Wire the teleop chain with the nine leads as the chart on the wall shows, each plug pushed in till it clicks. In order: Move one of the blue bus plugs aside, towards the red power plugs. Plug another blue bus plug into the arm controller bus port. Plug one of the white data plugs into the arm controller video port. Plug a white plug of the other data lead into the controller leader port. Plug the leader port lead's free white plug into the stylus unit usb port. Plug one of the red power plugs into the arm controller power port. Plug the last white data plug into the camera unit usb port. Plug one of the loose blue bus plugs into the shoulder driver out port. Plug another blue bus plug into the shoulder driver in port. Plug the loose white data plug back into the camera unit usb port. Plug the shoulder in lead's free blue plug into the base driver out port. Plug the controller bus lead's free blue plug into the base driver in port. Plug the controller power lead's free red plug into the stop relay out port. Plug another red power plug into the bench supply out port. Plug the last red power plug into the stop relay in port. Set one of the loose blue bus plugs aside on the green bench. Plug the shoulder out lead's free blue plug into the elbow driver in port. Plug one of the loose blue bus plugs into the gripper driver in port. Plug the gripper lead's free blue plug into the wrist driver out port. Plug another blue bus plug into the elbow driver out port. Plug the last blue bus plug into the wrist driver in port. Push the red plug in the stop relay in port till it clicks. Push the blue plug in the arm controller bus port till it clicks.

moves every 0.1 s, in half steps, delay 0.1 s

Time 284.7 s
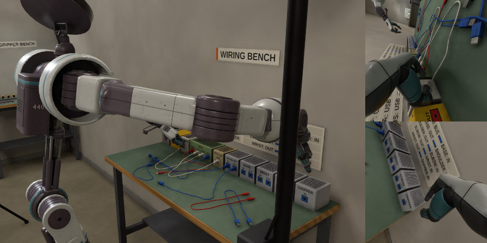C516 R619635564537592487532500595014t522534653i523582655m509554593e518558464 L492671732557575533447503585015t524466633i526417635m509446593e362558727

L484486487
L496494493
hold
hold
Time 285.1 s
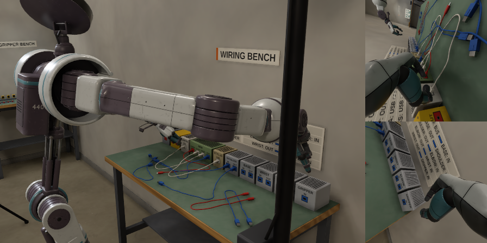C516 R619635564537592487532500595014t522534653i523582655m509554593e518558464 L488667729557575533447503585015t524466633i526417635m509446593e357555728

hold
Re501490502
Re504482502
Re505476504
